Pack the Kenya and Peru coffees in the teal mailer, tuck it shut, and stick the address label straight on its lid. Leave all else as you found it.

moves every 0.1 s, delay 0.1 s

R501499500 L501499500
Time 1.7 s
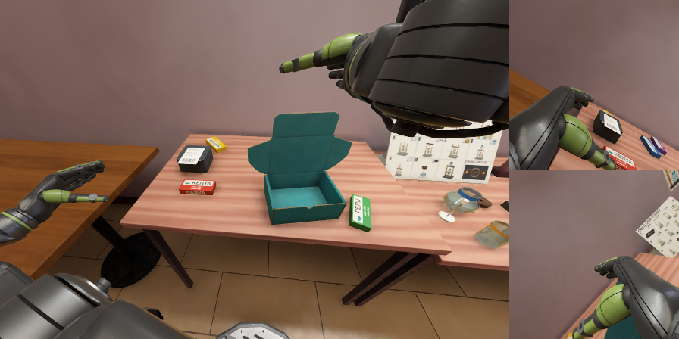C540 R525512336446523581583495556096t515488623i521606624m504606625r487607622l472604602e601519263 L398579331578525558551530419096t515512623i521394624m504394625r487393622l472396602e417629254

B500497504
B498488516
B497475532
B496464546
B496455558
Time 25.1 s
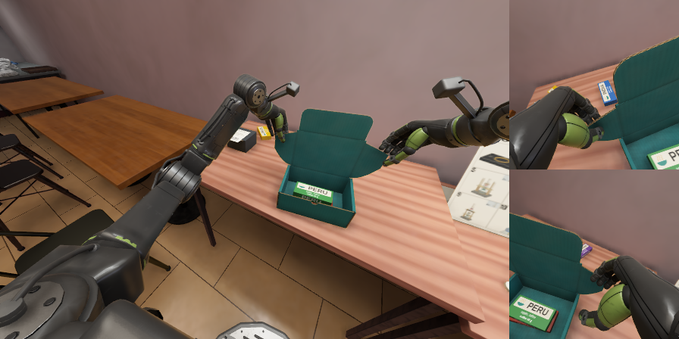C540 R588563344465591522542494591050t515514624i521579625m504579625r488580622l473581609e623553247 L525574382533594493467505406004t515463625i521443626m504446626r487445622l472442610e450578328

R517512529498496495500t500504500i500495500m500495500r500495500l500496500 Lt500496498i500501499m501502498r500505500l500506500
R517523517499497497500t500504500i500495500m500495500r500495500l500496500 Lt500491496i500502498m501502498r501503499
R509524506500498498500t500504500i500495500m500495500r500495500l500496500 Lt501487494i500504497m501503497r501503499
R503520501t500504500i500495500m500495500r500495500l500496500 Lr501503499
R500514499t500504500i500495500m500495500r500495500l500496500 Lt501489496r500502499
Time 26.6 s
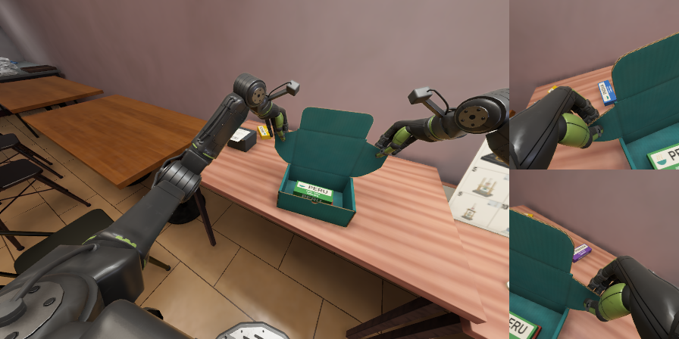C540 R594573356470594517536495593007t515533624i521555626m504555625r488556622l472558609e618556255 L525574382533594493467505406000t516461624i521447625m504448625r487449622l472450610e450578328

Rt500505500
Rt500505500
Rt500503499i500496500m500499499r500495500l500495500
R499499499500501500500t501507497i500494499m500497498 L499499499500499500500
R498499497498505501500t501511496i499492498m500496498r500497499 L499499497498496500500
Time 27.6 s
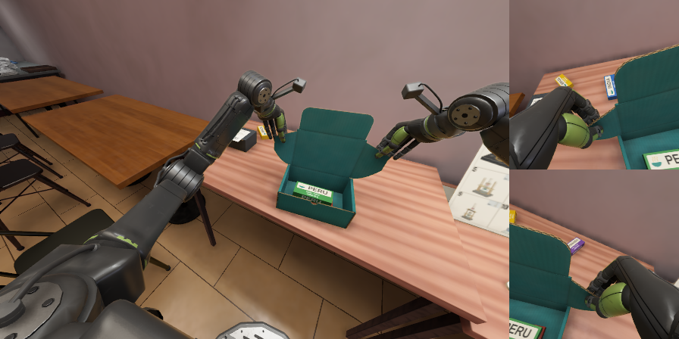C540 R593573353469594516556504583000t515537625i520551625m504551625r487550622l472549609e617553257 L524574379533594492487496401000t515462624i521448624m504448625r487449622l472450610e454577328

R493500493494517505500 L499499491492482500500i499502499
R493500493495517506500 L500499491492482499500
R492500493495518507500 L501500490492482498500
R492501494496518507500 L501500490493483497500e507496501
R491501494497517507500 L501500490493483497500e500493502
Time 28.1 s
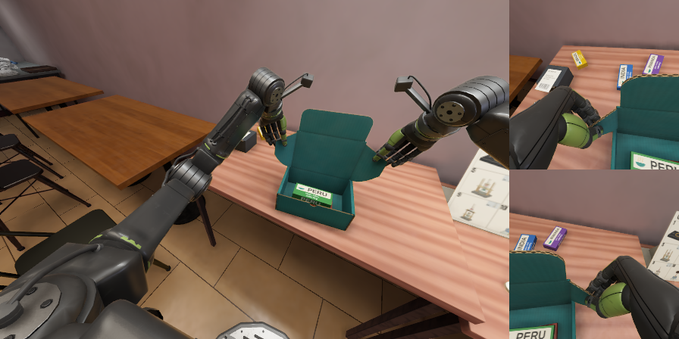C540 R590574350465592517577517562000t514537625i521551625m504551625r487550622l472549609e616552259 L524575375537592490517483403000t515462624i521447624m504448625r487450622l472450610e458577328

R491501494497517508500 L501501491493483496500e497490503
R490502494498517509500 L502501491493482495500e495491502
R490502495499517509500 L502501491493483494500e495491502
R490503495500517509500 L502502490494483493500e493492502
R490503494501517510500 L502503490495483492500e495501500
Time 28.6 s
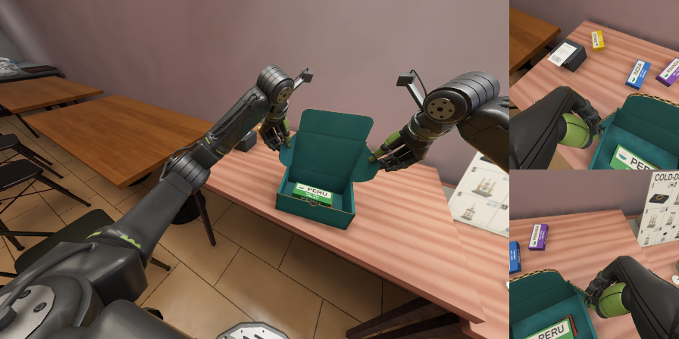C540 R586573348459587527589531534000t515536625i521551625m504551625r487549622l472549609e614551261 L525575370547588493545469416000t516462624i521447624m504448625r487451622l472450610e457571329

R489504494503516510500 L502503490496484491500e500507499
R489504494504516510500 L503504489497484490500
R489505494505515509500 L503505488498484489500
R489506493508515509500 L503506488500485487500i500502500
R489507492510514508500 L503507488502486487500
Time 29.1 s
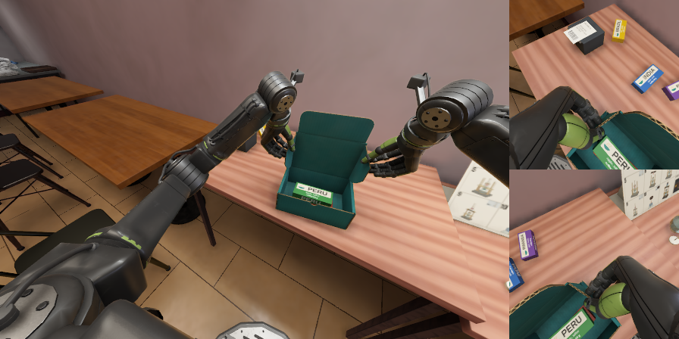C540 R581575345457577548589545507003t515533625i521551625m504552625r487548622l472549609e616556260 L527576365563577508563455436004t516466625i520447624m504446625r487450622l472450610e455577328

R488509491512513506500 L502508486505486488500e495521494
R489511490513510503500 L501510486509488491500
R490513489514507500500e507513488 L500512486512490493500
R491514488515504498500t502518494i500497499m501497499r500499500e509515484 L499513485514493495500
R492515487516500496500e509518482 L498514485516495498500
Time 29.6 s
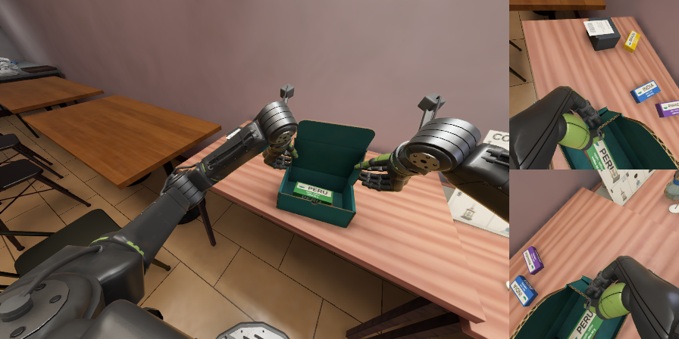C540 R577579341465562570587548500004t514532626i521550625m504552625r487548622l472549609e619562255 L528580360569564532569454444006t515467625i521447625m504446625r487450622l472450610e453585326

R494516487516497494500e508524480 L497515486518496501500
R496516488515494493500e507527478 L496515488518498502500
R497513490512494493500e504527480 L496512491515499502500
R497511492509495494500e501526484 L496511493511499502500
R497505496506497497500 L498505496506500501500
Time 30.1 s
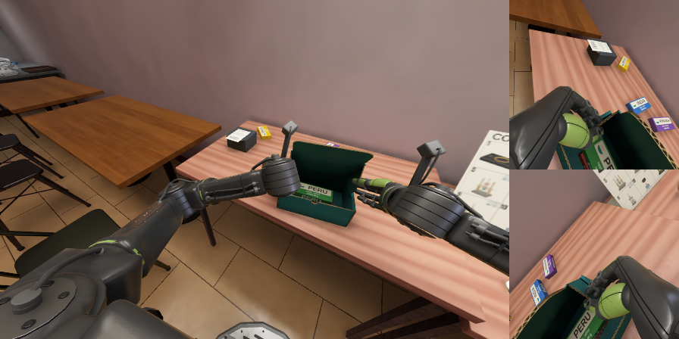C540 R575586336469545584592535516005t515533625i521551625m504553626r487549622l472549609e622574246 L526587354565552555573474437002t515463624i521446625m504446626r487450622l472450610e448591323

L499502498502501500500
hold
hold
R500498499t501509498i500498499m500497499r501499499
R501497498t500499500i500499500m500499500r500499500e501504496
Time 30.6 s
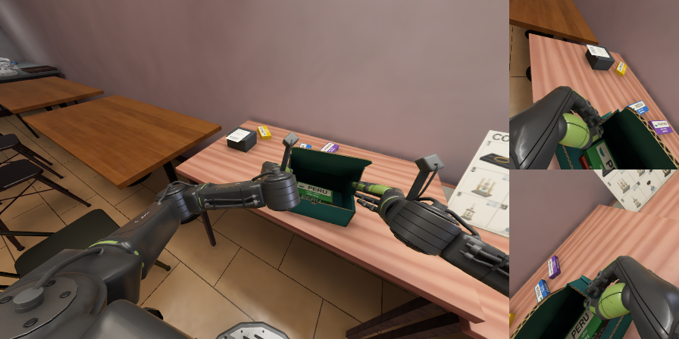C540 R575587335468542585593531519005t515533625i521551625m504553626r487549622l472549609e622578243 L525589353565549559574479436001t515462624i521446625m504446626r487450622l472450610e447592323

R502496497t500498500i500502500m500502500r500502500l500502500e500507495
R502496494t500496500i500505500m500505500r500504500l500505500e500508494
R504493486t500492499i500513500m500511499r499513499l499511500e502509488
R507491477t501482499i500521500m500522500r500524499l499526500e506505481
R510486470499498500500i500523500m500518499r500526499l499525501
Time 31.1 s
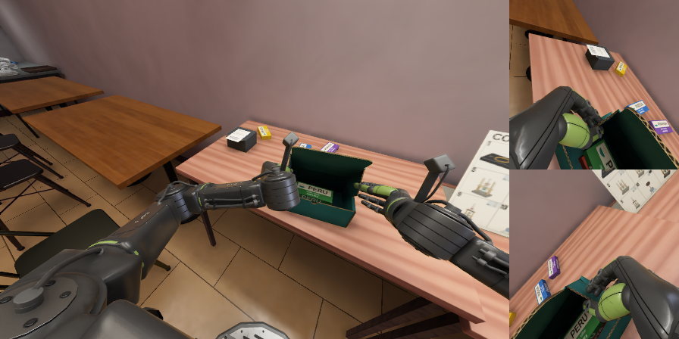C540 R576586331467542585593532520015t515528625i521557625m504559626r487555622l472554609e623581240 L525589353565549558574479436001t516462624i521446625m504446626r487450622l472450610e447592323

R509482469499495499500t500490500m500513500r501517500l500517500
R508480479498490497500t500497500m500507500r501508500l501510499
R505481493497486495500m500504500r501502500
R504481500497483495500t500501500
R503480502498482495500
